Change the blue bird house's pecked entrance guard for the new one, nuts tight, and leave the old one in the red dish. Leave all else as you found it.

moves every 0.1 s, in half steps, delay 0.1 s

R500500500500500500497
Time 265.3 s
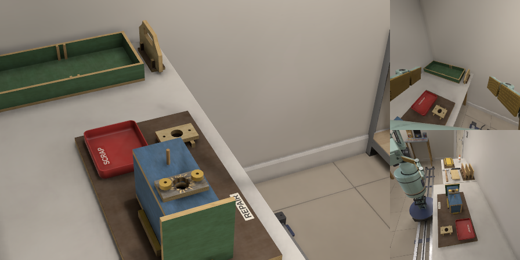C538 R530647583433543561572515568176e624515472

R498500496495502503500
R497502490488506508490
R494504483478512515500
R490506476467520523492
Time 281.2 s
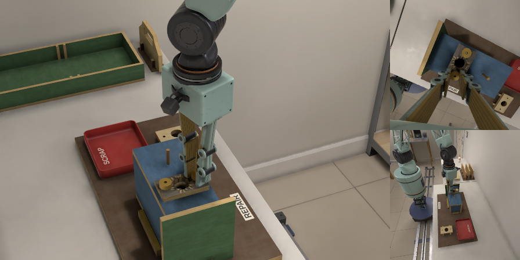C538 R501723499500600500425500567024e558537479

R500500500500420500500
R500500500500420500500
R500500500500418500500
R500500500500418500500
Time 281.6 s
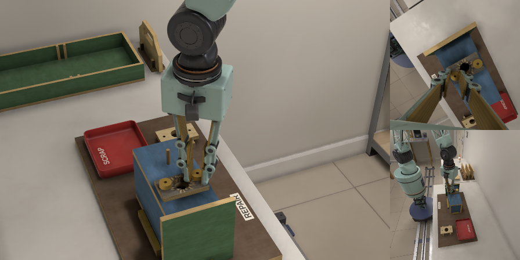C538 R501723499500600500401500512024e558537479

R500500500500420500500
R500500500500420500500
R500500500500420500500
R500500500500420500500
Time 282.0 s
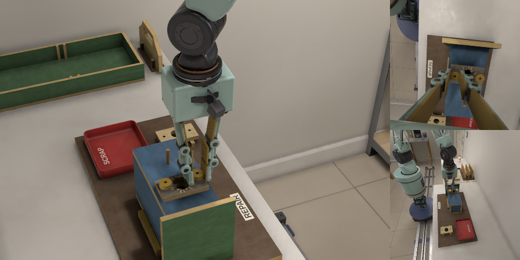C538 R501723499500600500412500452024e558537479

R500500500500420500500
R500500500500420500500
R500500500500420500500
R500500500500420500500
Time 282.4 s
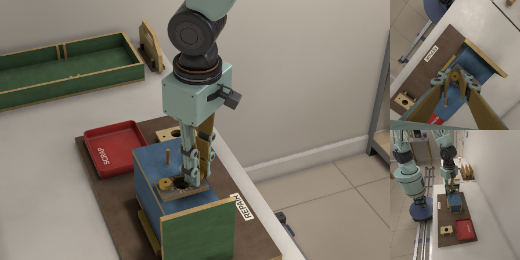C538 R501723499500600500455500411024e558537479

R500500500500420500500
R500500500500420500500
R500500500500418500500
R500500500500418500500
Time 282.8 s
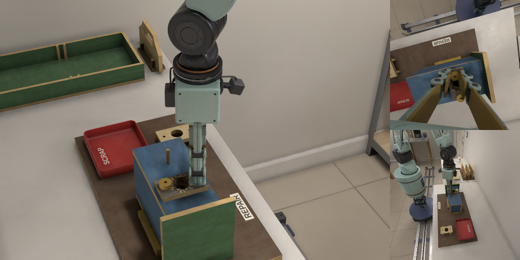C538 R501723499500600500514500401024e558537479

R500500500500420500500
R500500500500420500500
R500500500500420500500
R500500500500420500500
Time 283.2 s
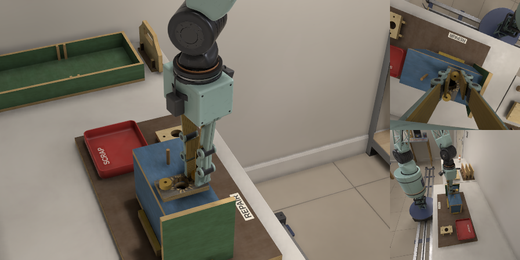C538 R501723499500600500569500427024e558537479

R500500500500420500500
R500500500500420500500
R500500500500420500500
R500500500500420500500
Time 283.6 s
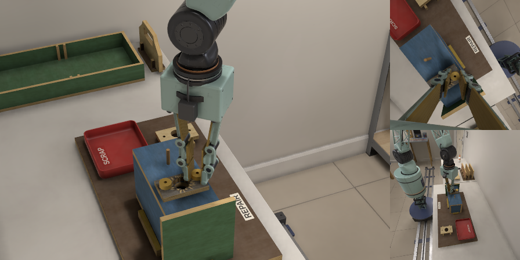C538 R501723499500600500598500480024e558537479

R500500500500420500500
R500500500500428500511
R500500500500460500500
R500500500500488500500
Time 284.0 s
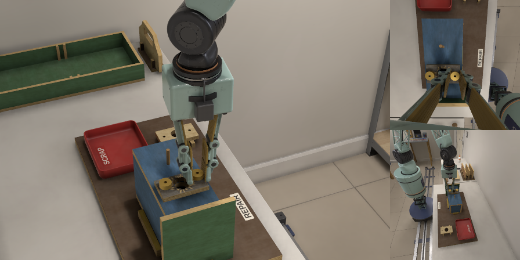C538 R501723499500600500594500534025e558537479

hold
R500500500500512500500
R500500500500542500500
R500500500500568500500
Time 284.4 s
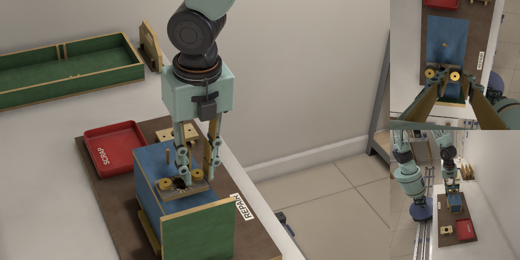C538 R501723499500600500596500529035e558537479

R500500500500580500500
R500500500500580500500
R500500500500580500500
R500500500500580500500
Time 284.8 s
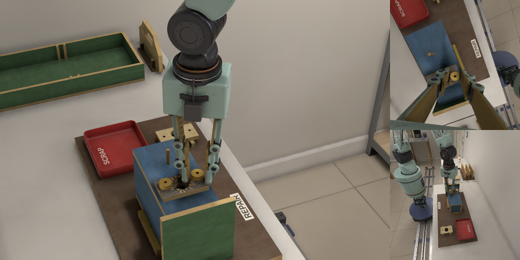C538 R501723499500600500595500470035e558537479

R500500500500580500500
R500500500500580500500
R500500500500580500500
R500500500500580500500
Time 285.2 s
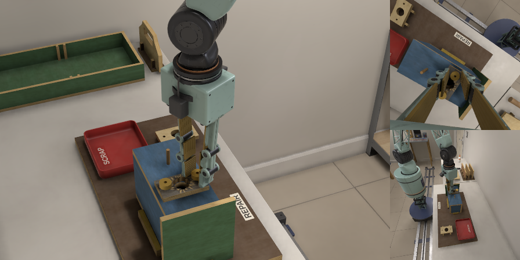C538 R501723499500600500561500421035e558537479

R500500500500580500500
R500500500500580500500
R500500500500580500500
R502500499499582498500
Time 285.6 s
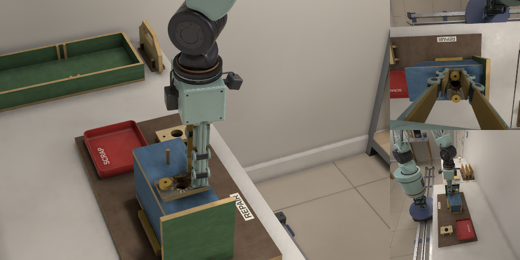C538 R501723499500600500505500400035e558537479

R502500499499580498500
R500500500500580500500
R498500501500580500500
R500500500500580500500
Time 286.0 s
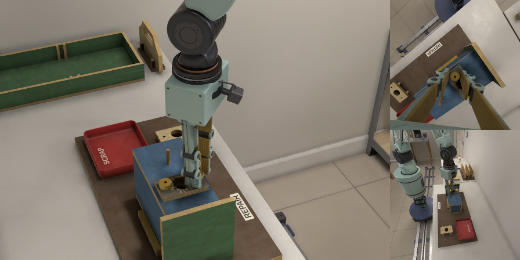C538 R501723499500600500446500416035e558537479

R500500500500580500500
R500500500500580500500
R500500500500580500500
R500500500500580500500
